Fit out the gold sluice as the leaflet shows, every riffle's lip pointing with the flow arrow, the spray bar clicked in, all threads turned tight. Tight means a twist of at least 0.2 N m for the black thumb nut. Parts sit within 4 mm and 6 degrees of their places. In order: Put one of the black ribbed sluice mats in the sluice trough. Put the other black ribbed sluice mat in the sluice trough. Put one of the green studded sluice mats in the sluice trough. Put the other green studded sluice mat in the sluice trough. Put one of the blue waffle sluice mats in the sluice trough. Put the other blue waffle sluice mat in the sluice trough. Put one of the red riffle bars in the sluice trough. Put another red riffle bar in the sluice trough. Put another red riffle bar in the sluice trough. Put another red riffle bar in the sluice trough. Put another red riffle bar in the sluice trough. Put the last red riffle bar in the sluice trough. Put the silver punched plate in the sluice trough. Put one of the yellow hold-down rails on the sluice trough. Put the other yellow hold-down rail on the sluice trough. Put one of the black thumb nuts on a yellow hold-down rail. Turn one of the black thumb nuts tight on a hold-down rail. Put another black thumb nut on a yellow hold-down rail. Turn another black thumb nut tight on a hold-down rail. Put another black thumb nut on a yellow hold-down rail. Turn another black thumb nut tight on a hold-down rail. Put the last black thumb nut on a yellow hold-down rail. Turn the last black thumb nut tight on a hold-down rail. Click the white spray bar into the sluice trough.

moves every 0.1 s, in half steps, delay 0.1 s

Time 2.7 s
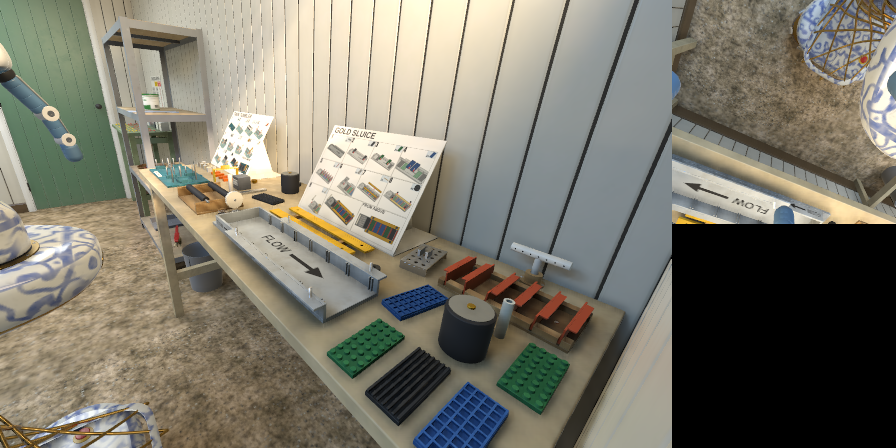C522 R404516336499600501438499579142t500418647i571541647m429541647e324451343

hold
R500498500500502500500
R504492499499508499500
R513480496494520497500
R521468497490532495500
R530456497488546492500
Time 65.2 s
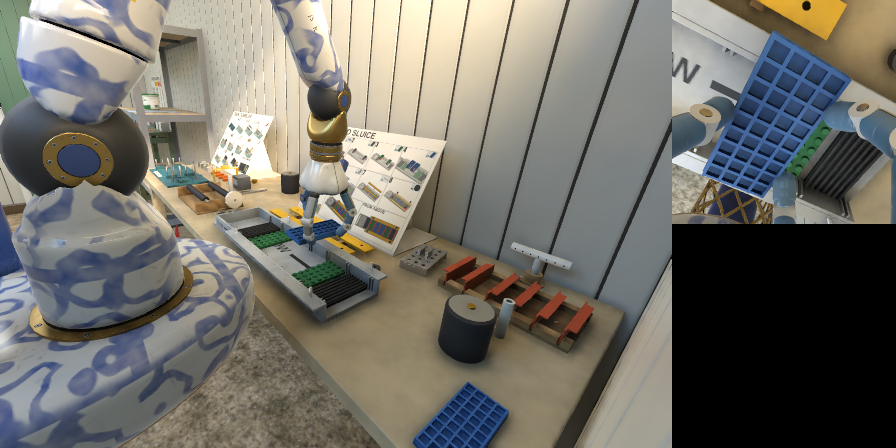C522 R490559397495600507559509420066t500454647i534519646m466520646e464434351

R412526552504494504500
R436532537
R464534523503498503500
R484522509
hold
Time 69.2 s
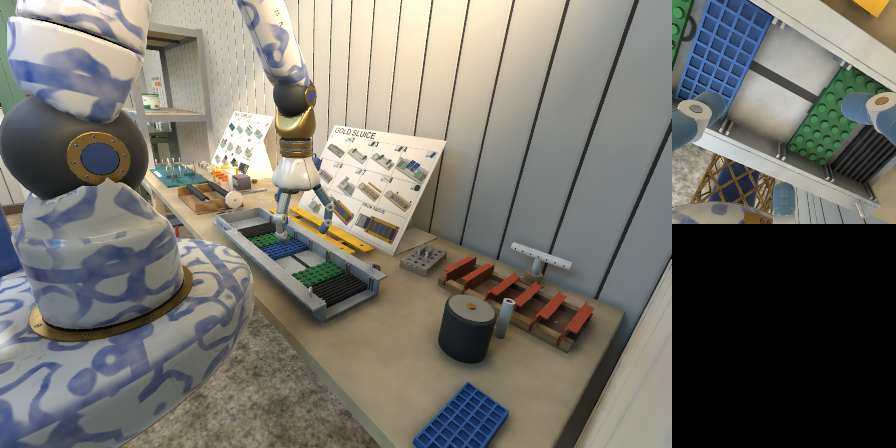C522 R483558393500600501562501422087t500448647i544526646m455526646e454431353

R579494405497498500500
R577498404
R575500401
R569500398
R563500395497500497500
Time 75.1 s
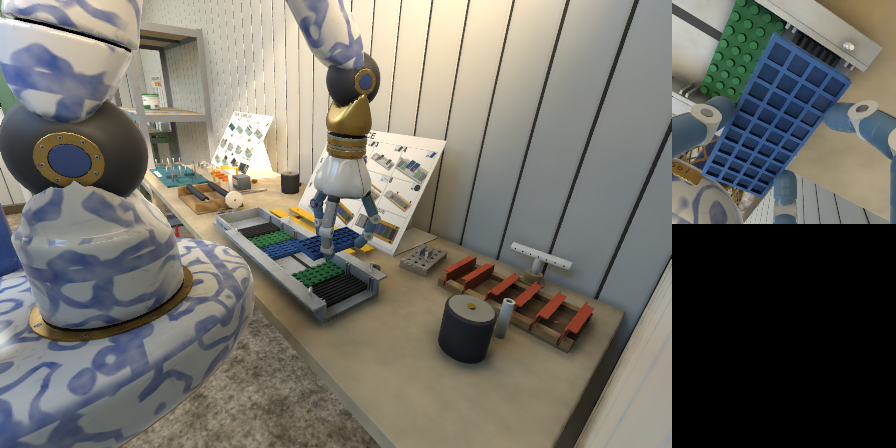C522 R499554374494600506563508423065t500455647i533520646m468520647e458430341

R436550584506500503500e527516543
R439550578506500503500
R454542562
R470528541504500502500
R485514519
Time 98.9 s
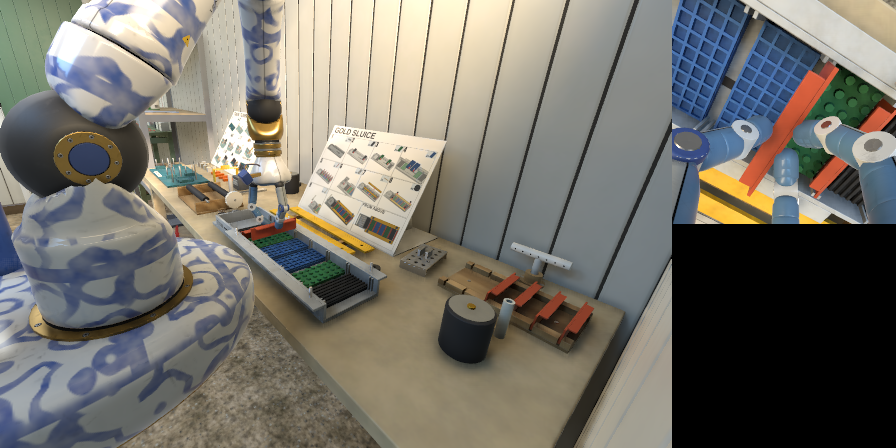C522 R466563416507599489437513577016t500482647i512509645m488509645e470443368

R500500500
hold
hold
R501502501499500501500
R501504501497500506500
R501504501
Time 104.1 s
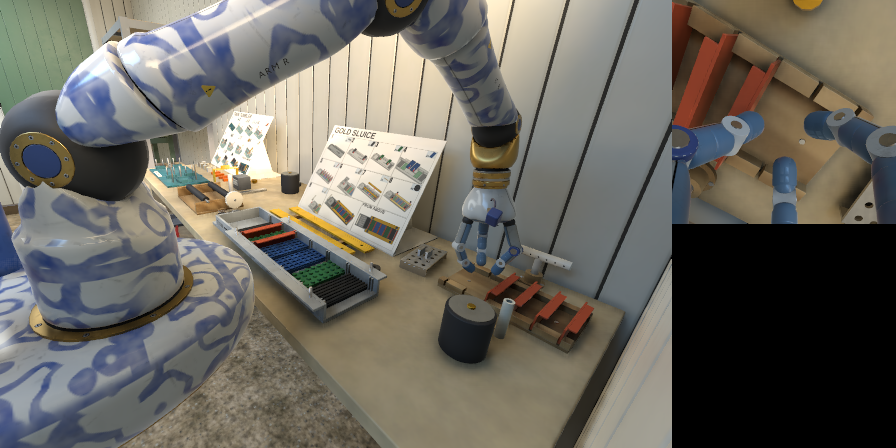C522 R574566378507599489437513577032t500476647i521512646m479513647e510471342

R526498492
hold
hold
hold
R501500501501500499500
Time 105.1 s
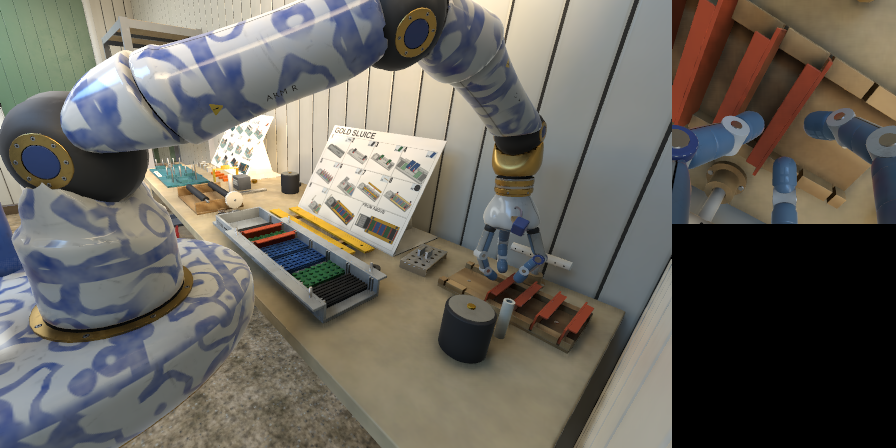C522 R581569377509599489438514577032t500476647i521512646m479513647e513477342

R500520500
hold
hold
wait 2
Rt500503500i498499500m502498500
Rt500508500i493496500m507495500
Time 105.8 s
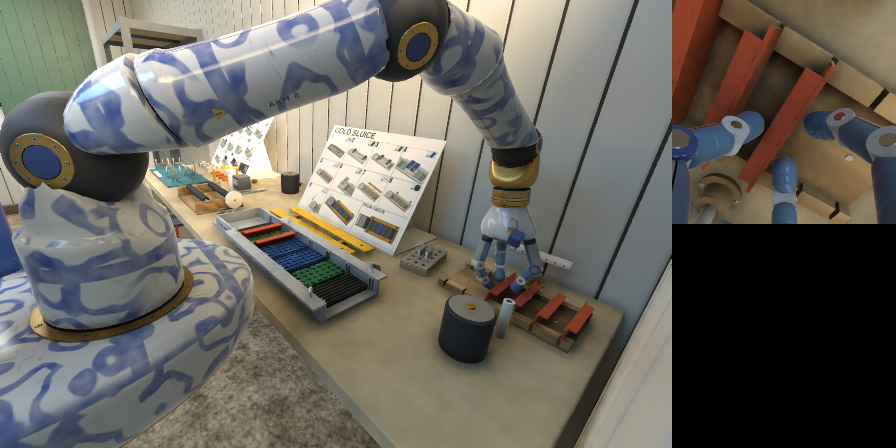C522 R581573377509599489438514577032t500476647i521512646m479513647e514479343

Rt500512500i490494500m510494500
Rt500508500i493496500m507496500
Rt500502498i498498498m503498497
Rt500504496i497497496m504496496
Rm503496496
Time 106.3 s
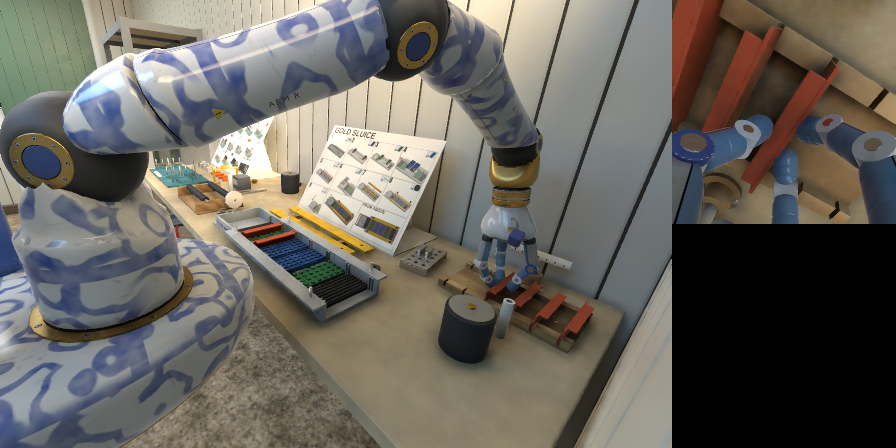C522 R581573377509599489438514577019t500482648i514510647m486510647e514479343

Rt500509497i495495498m505494498
Ri496495499
hold
Rt500508497i495495497m506495497
R500496500
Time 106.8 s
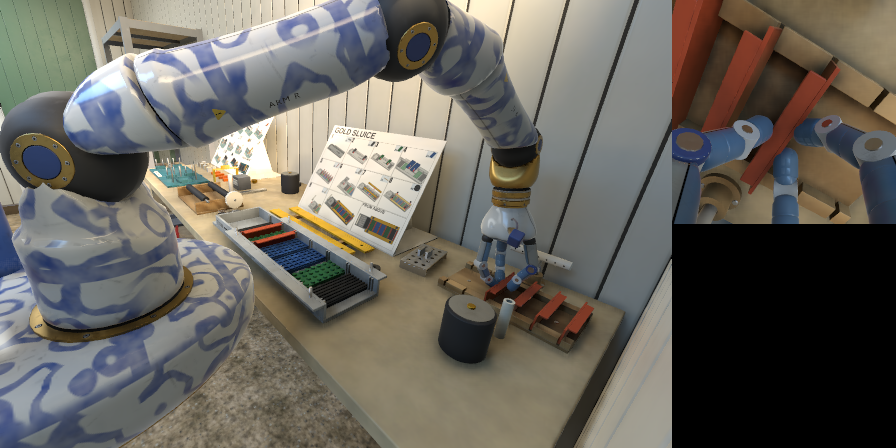C522 R581573377509599489438514577016t500483647i513509646m487509646e514479343

R500484500
R500472500
R499478499
R500492500
hold
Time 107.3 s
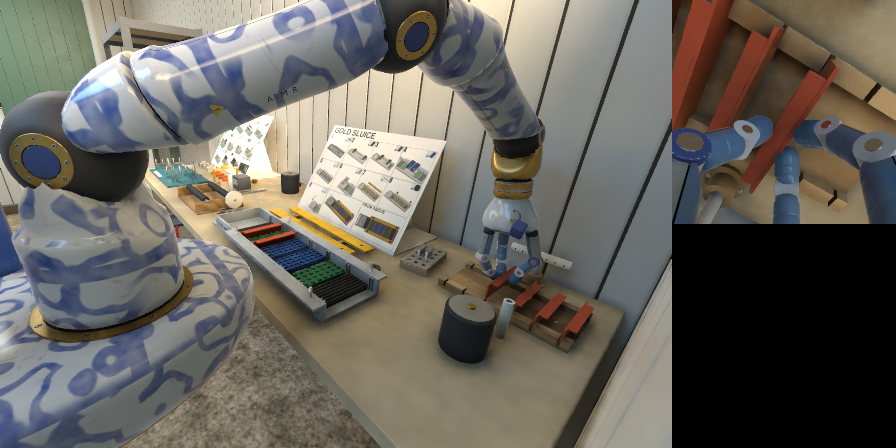C522 R581569377509599489438514577015t500483647i512509645m489509646e513477342

hold
R490470501i497495498m503494498
R474444502
R440438503
R410446509
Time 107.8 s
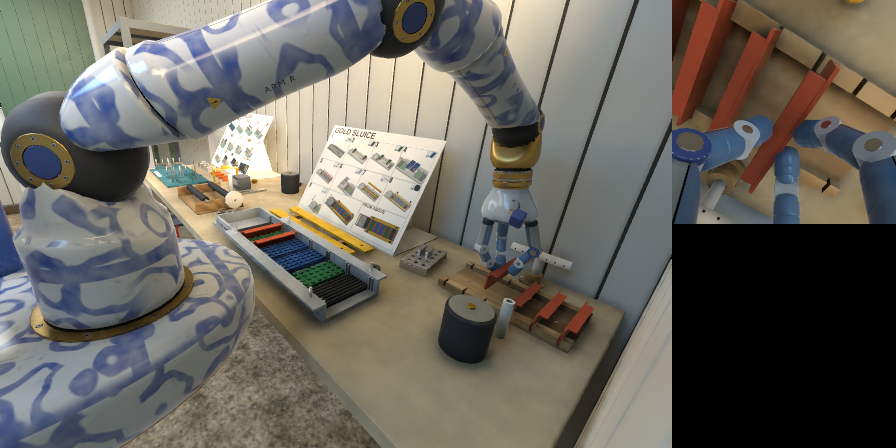C522 R579563377509599490438514577015t500483647i512509645m489509646e511472341

R393462517
R386478527501500501500
R384488531
R384492534e452452504
R384496534501500504500
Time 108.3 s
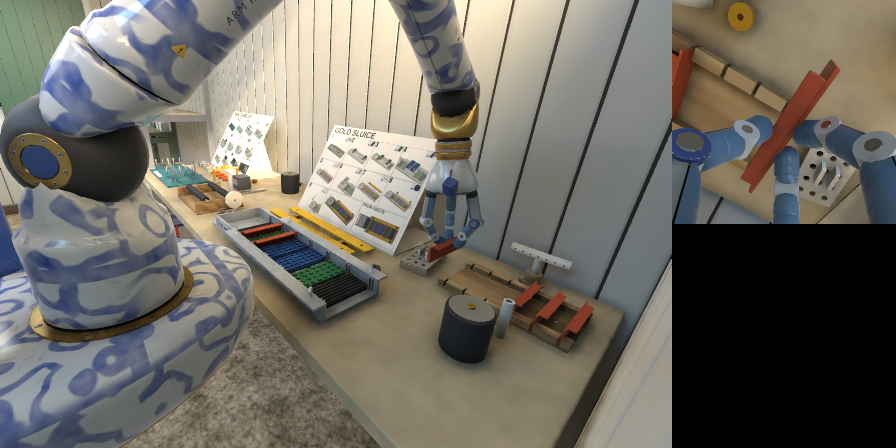C522 R551554382510599490438514577014t500483647i512509645m489509646e495451340

R385498535i496496498m504495497
R384500537
R383502538
R381504537
R383506535503500503500
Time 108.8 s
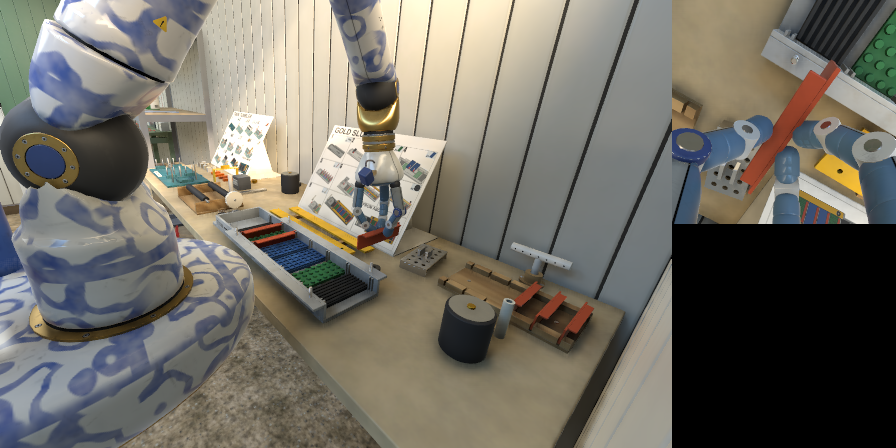C522 R520554391510599490438514578014t500483647i511509645m490509645e482441344

R385510535
R385516535
R387524534
R397528530
R421528521
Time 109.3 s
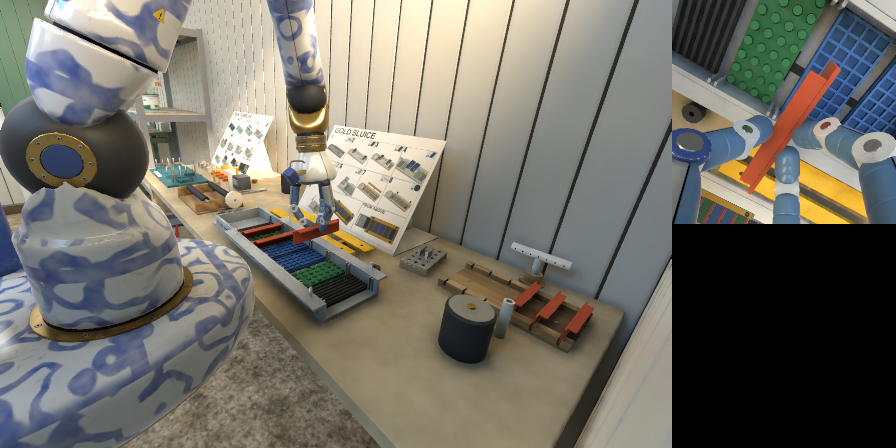C522 R489558400510599491438513578014t500483647i511509645m490509645e471437352

R447522514
R474512508
hold
hold
R501500499
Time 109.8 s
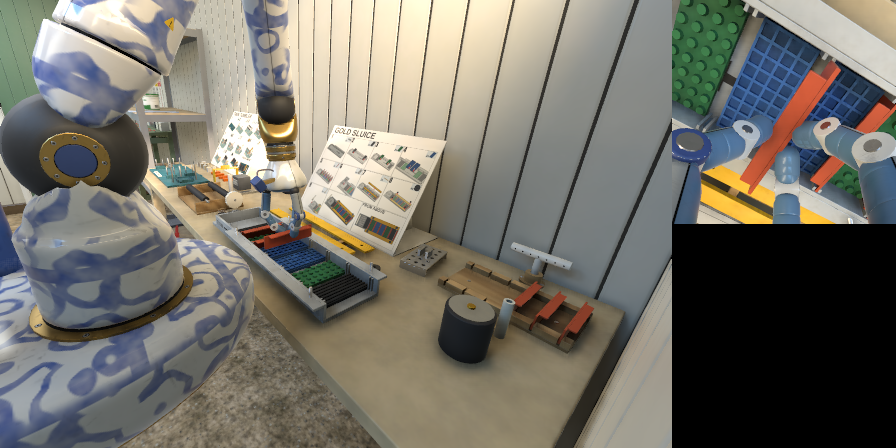C522 R477562404509599491438513578014t500483647i511509645m490509645e470438358

hold
R500504500
R500508500501498501500
R500508500
R501504499
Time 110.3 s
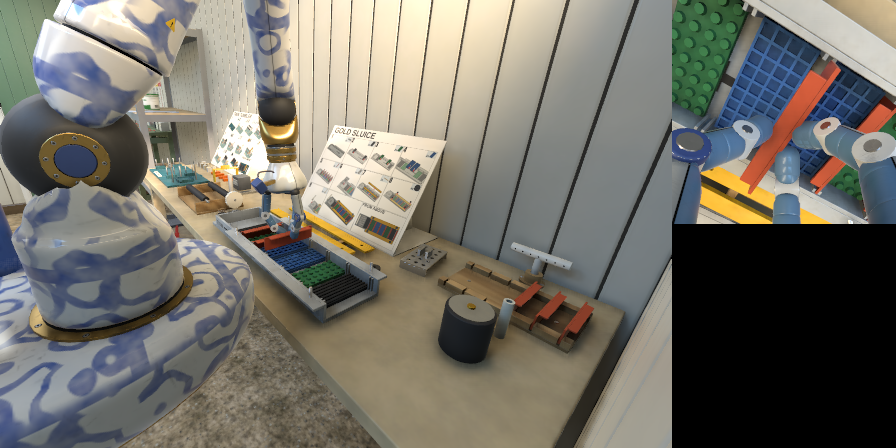C522 R477563404508599491438512577014t500483647i511509645m490509645e470439358

R500504500
R500504500
R500504500
R500504500
R500504500
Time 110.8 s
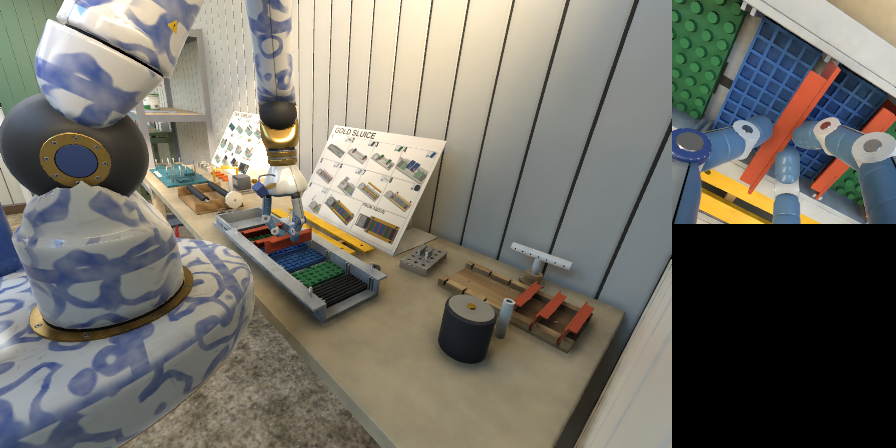C522 R477565404508599492438512577014t500483647i511509645m490509645e471439359

R500504500499500499500
hold
hold
hold
R499510499
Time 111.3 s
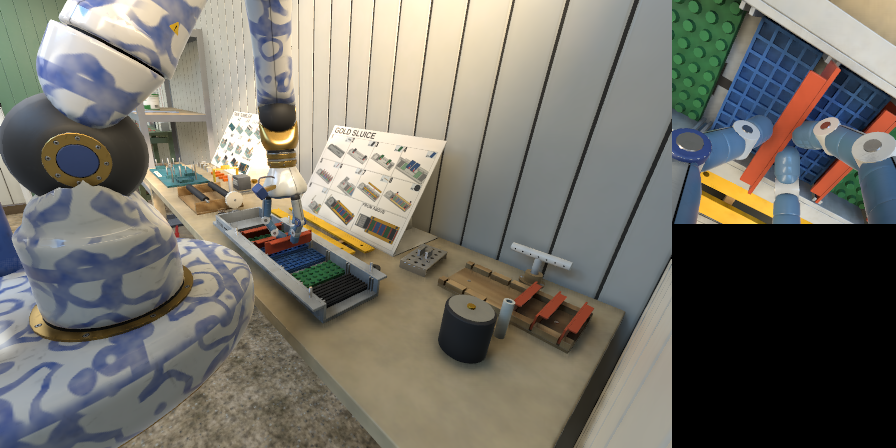C522 R477566404509599491438512577014t500483647i511509645m490509645e471440360

R499520499
R500524500
R500522500
R500518500
R500512500
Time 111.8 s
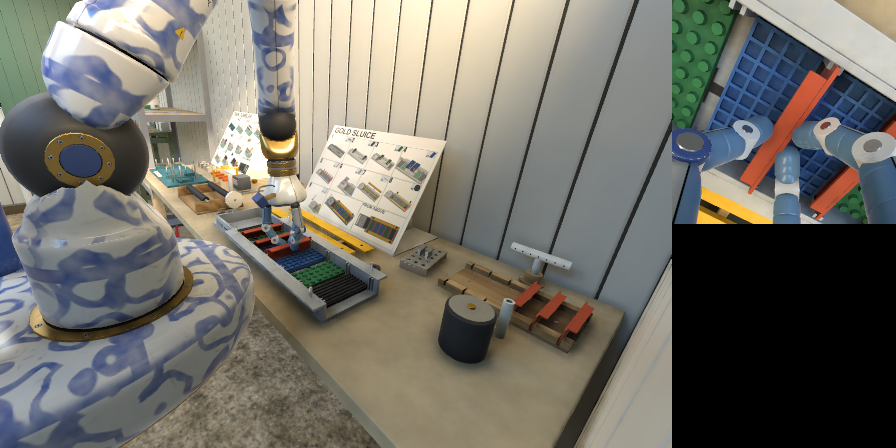C522 R477571404509599491438512577014t500483647i511509645m490509645e473442363

Rt500504498i500497499m500497499
Rt500499499i505500501m495500501
Rt500495500i509502502m491502502
Rt500495500i509503502m490503502
Rt500496500i508502501m491502501
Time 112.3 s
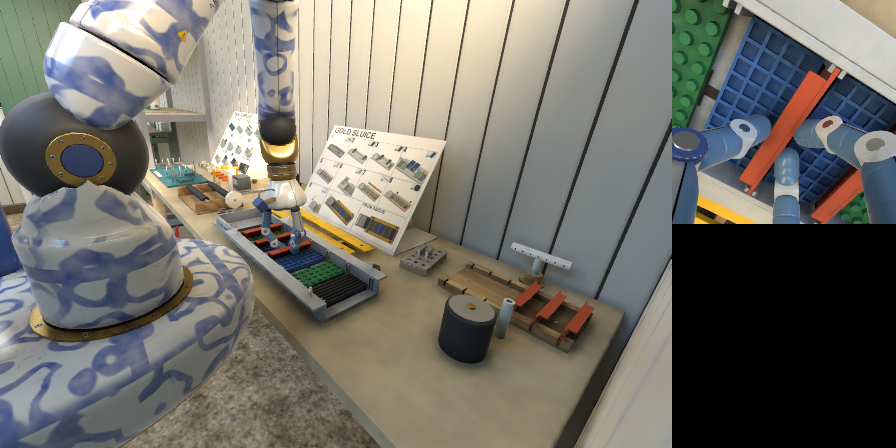C522 R477572404509599491438512577020t500480647i514510646m486510646e473443364

Ri504501500m496501500
Ri501500500m499500500
Ri499500500m501500500
Rt500501500
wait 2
R503474500t500498500i501501500m499501500e501490477
R513450496t500498500e494478459
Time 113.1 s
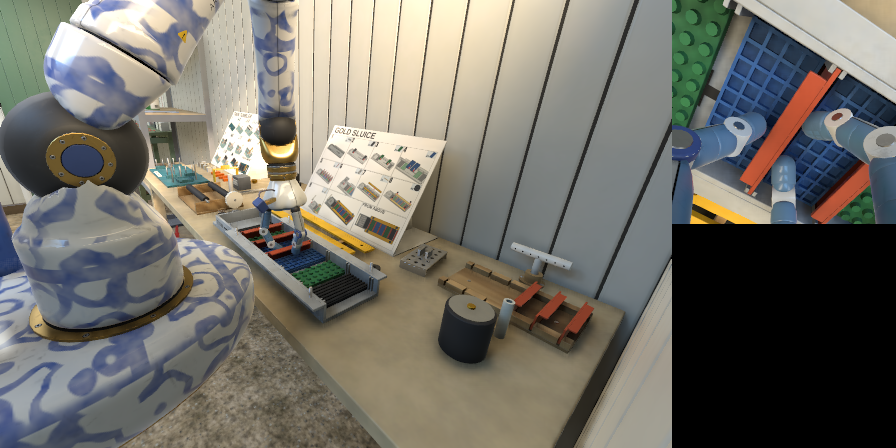C522 R477572404509599491438512577030t500477647i520511647m480511647e473443364

R547450483
R582466473
R604484469
R612494465
R610500463499500499500
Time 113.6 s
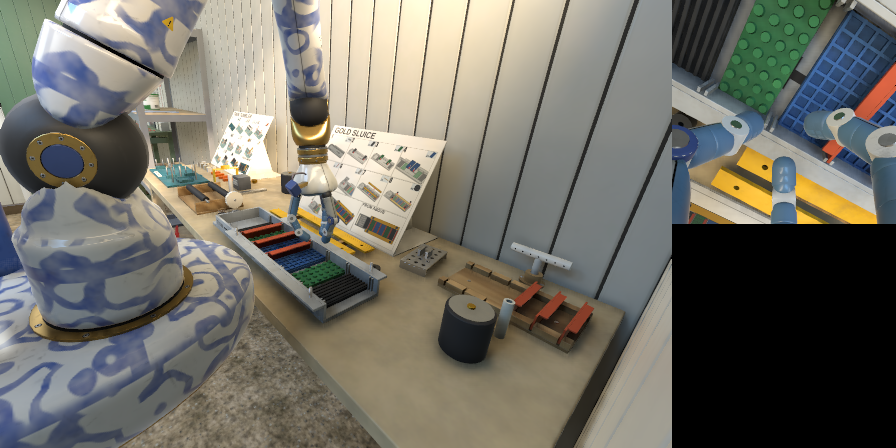C522 R495562398508599491438512577033t500475647i521512647m479512647e476439352

R609500464
R609500464499500499500
R612500465499500499500
R612500465
R610500463
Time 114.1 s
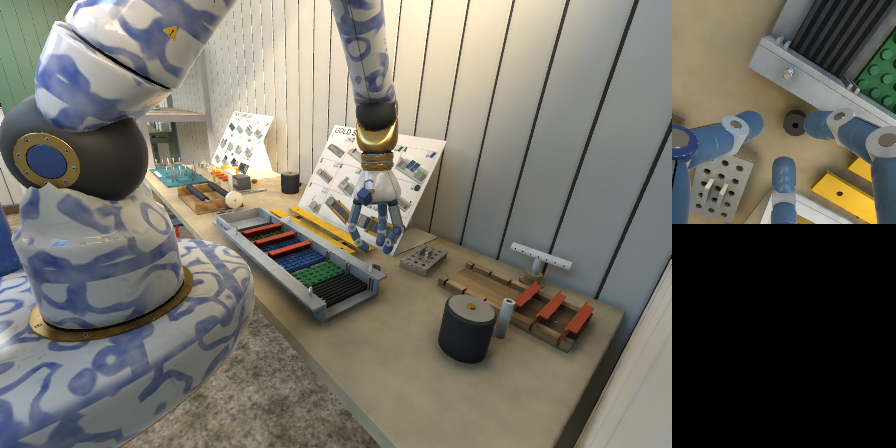C522 R525562389508599491437512577033t500475647i521512647m479512647e488445344

R610500463497500497500
R610502463
R609504464
R609504464e546550479
R610504466
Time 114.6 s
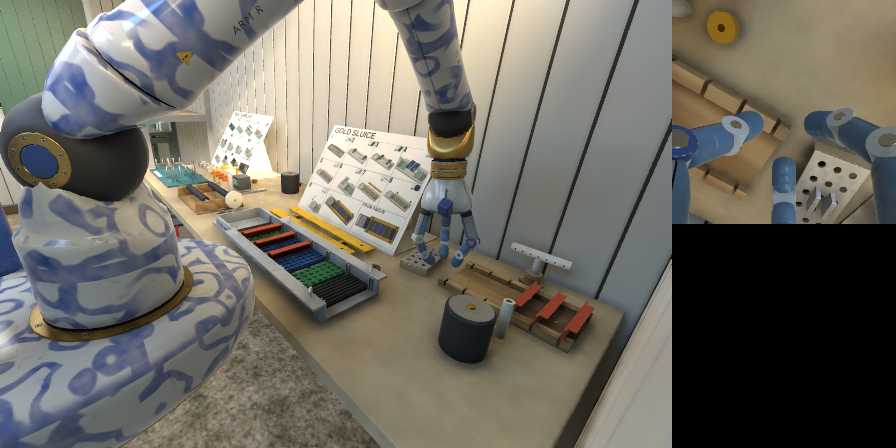C522 R555563379508599490437513577033t500475647i521512647m479512647e500455339

R609508464
R606510467
R599512471499500496500
R574512477
R550510486
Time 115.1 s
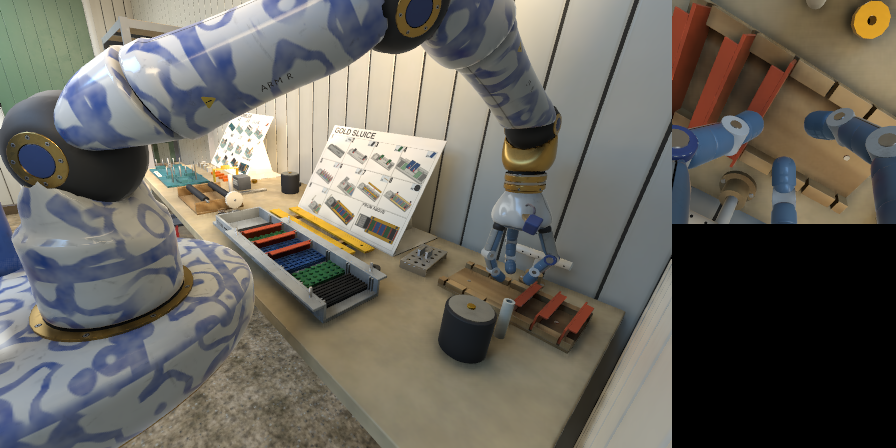C522 R583565370508599490437513577033t500475647i521512647m479512647e512473337

R524506494
R507502502499500499500
hold
hold
R500512503
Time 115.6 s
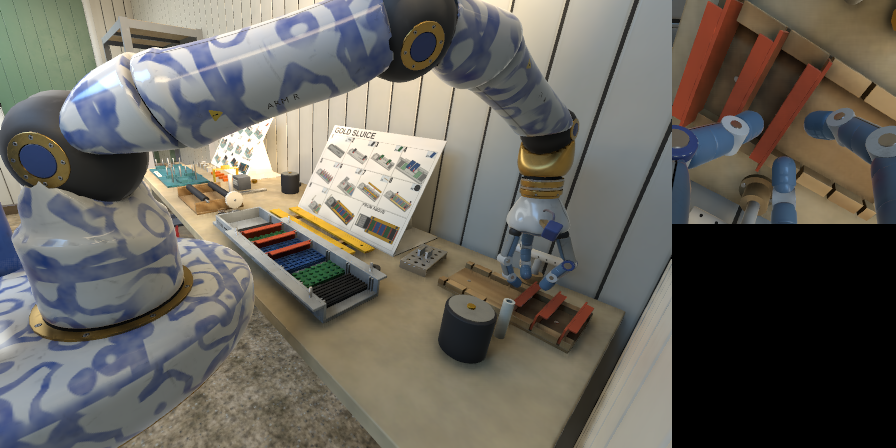C522 R588566369508599489438514577033t500475647i521512647m479512647e515479339

R498524504
R498532504
R499530501
R500518500
R500506500
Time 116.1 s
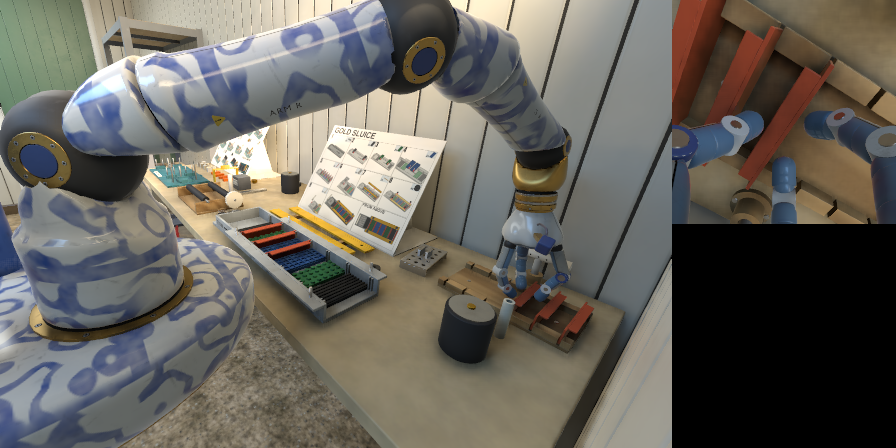C522 R588573369508599489438514577033t500475647i521512647m479512647e516482340

hold
hold
Rt500503500i498498500m503498500
Rt500509500i493496500m508495500
Rt500512500i490494500m511494500
Rt500503499i498499499m503498499
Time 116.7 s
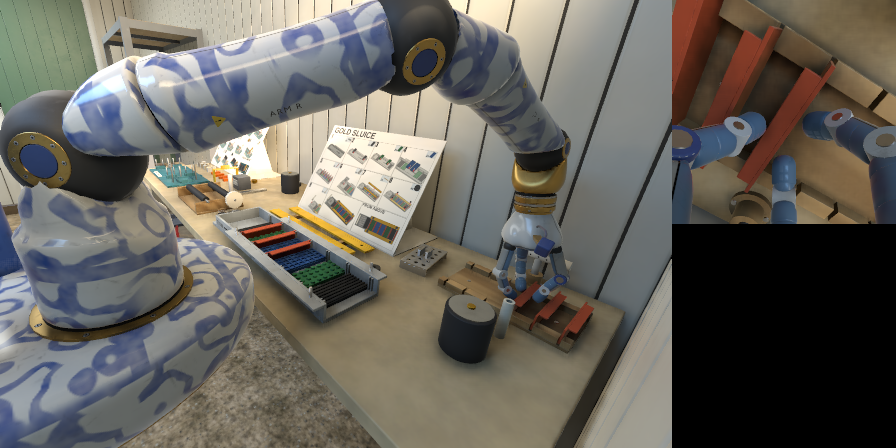C522 R588573369509599489438514577027t500479647i519511647m481511647e516482340

Rt500503497i496497497m505497496
Rt500504496i495496496m505496495
Rt500506498i494496497m506495497
hold
hold
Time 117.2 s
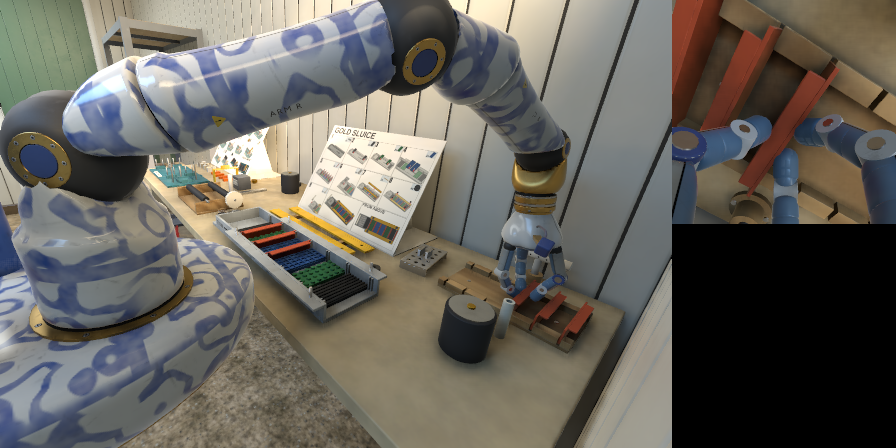C522 R588573369509599489438514577016t500482646i513509645m488509645e516482340

hold
hold
R500484500
R500470500
R500476500
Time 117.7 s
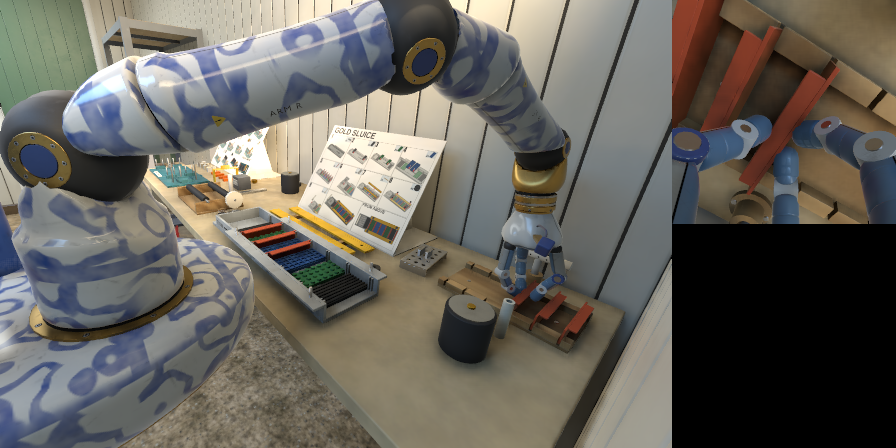C522 R588572369509599489438514577015t500482647i512509645m489508645e515482340

hold
hold
hold
hold
hold
R492472500
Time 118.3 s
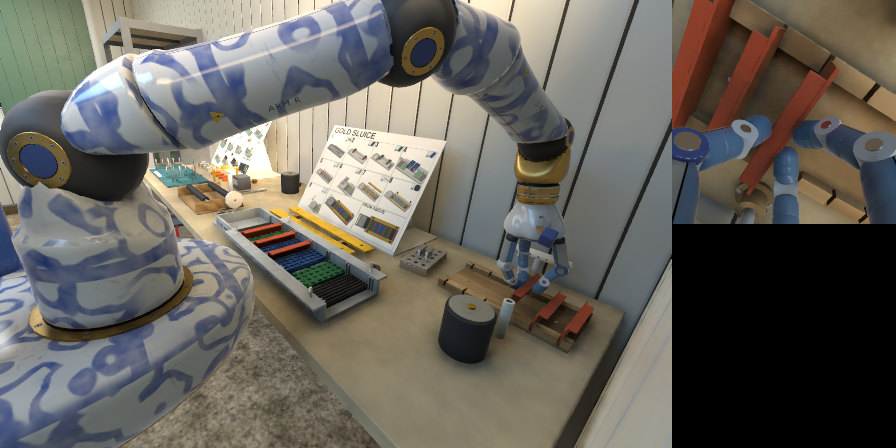C522 R588569369509599489438514577015t500482647i511509645m489508645e515480340

R479446501
R448438502
R415446505501502501500
R396462512e447414475
R390478520
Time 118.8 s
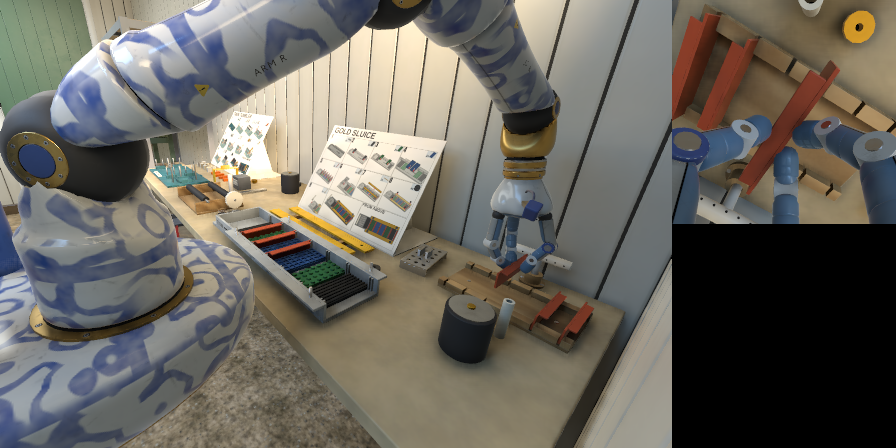C522 R577558370509599489438514577015t500482647i511509645m489508645e508465336

R390488526500498503500
R389492527501498504500
R387494528
R387496531
R387498531
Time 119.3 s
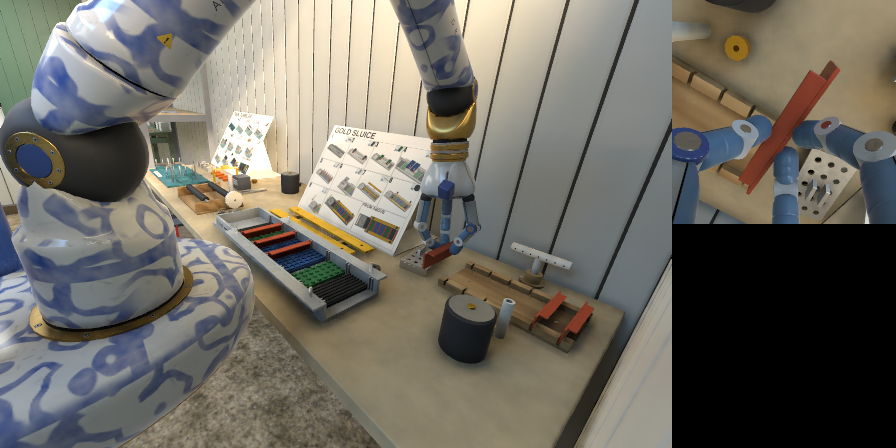C522 R547554376509599490438514577015t500482647i511509645m489508645e493448335

R387500531501500504500
R387504531
R387506531
R387510531
R388516530501500504500
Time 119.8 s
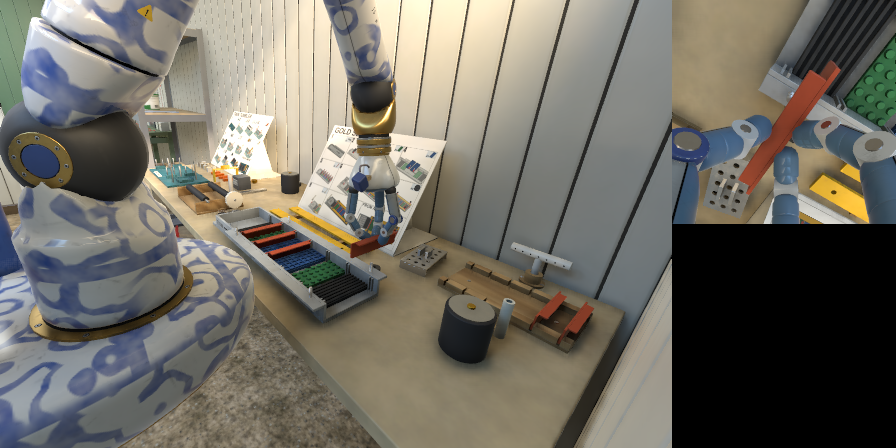C522 R516555384508599490437513577015t500482647i511509645m489508645e479438340

R393524528e479494522
R401528526e488500525
R423528520
R451522512
R477512505
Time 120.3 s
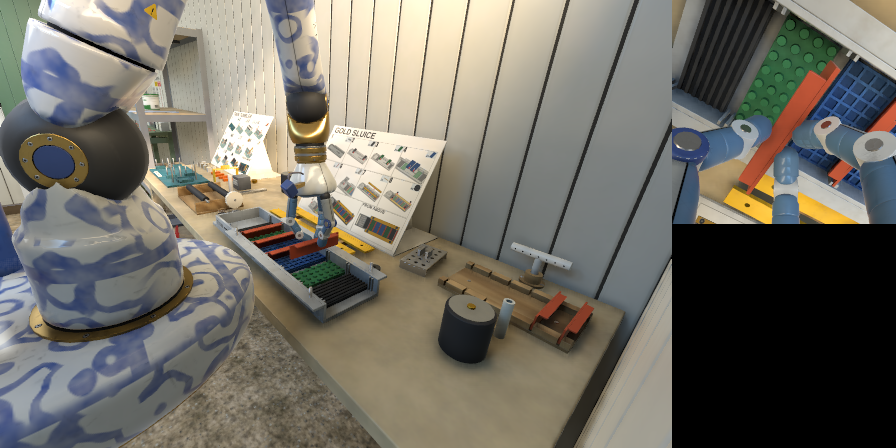C522 R490561390507599490437513577015t500482647i511509645m489508645e472436347

R493504501
R499500501501498501500
hold
hold
R500504500
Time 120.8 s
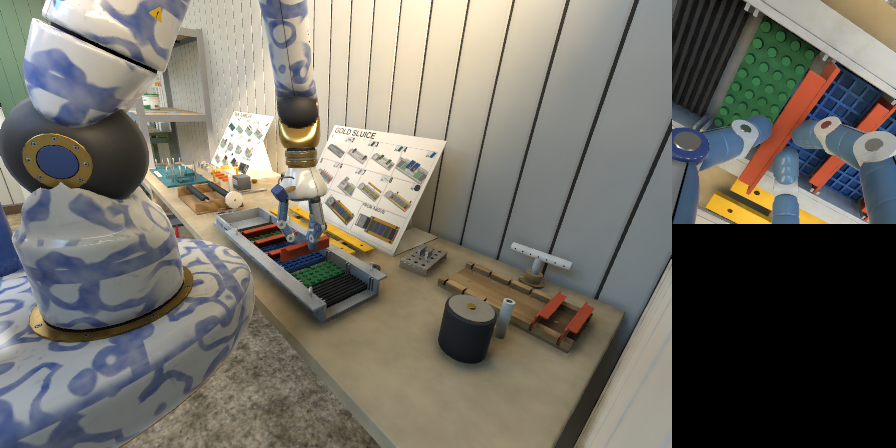C522 R487563391507599491437512577015t500482647i511509645m489508645e473437348

R500508500
R500508500
R500504500
R500504500
R500504500
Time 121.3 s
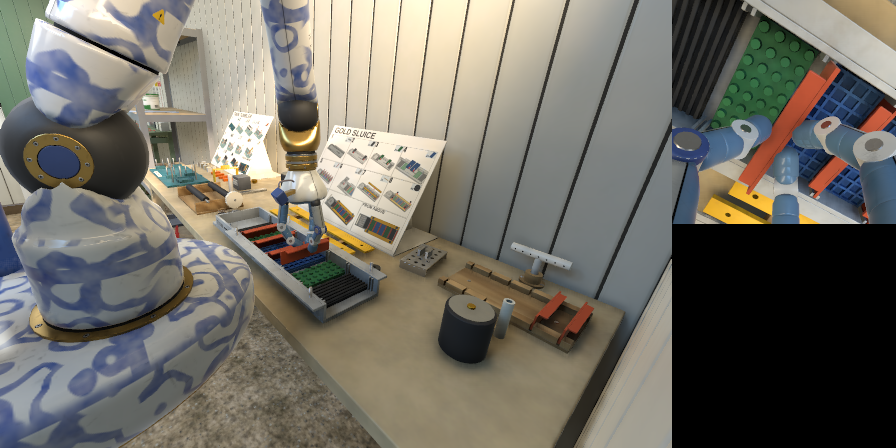C522 R487564391507599491437511577015t500482647i511509645m489508645e474437349

R500504500
R500504500
R500504500
R500504500
hold
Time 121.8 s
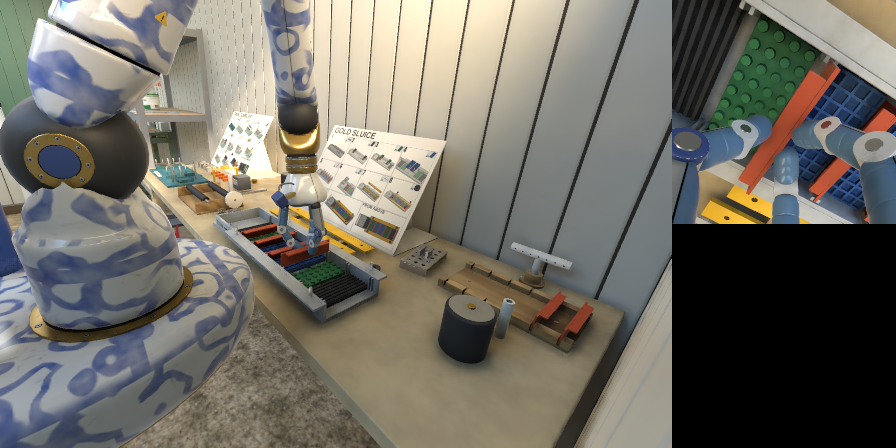C522 R487566391507599491437511577015t500482647i511509645m489508645e474438350

hold
hold
R500510500
R500520500
R500524500
